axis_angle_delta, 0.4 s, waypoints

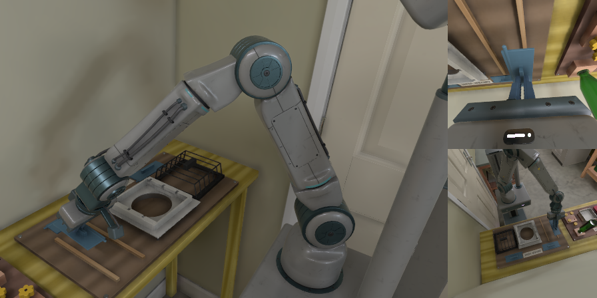R 552 271 83, 55 -6 -83, 11 99 -1, 6. Camera -6 673 646, 39 -79 -48, -87 -48 8

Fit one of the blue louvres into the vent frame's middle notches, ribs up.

position: -0.7 -5.0 1.3; rotation: 0.04 -0.01 1.00 24.7; gripper: 0.0
